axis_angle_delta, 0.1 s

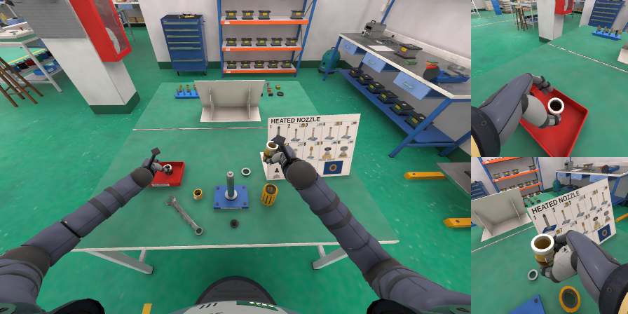R 557 -132 211, 48 51 -71, 73 -68 0, 30, tips 16 23 124, 24 69 125, 6 67 125, -10 43 56, -22 41 51. L 625 349 64, 51 -32 -80, -54 -84 -2, 56, tips 15 -11 125, 24 -82 125, 6 -83 125, -10 -40 66, -21 -39 59. Base. Head 0 48. Camera 129 0 685, 67 0 -74, 0 -100 0

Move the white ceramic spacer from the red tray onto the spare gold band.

right position: 0.0 0.0 0.1; gripper: 1.5; thumb: 0.3 2.8 -0.9; index: -0.3 -1.5 -0.4; middle: 0.0 -1.3 -0.5; ring: 0.0 0.0 0.0; little: 0.0 0.0 0.0
left position: 0.3 -0.3 0.7; rotation: 0.44 0.87 0.22 9.2; gripper: 5.8; thumb: 0.0 0.1 0.0; index: 0.0 -0.1 0.0; middle: 0.0 -0.1 0.0; ring: 0.0 0.0 0.0; little: 0.0 0.0 0.0
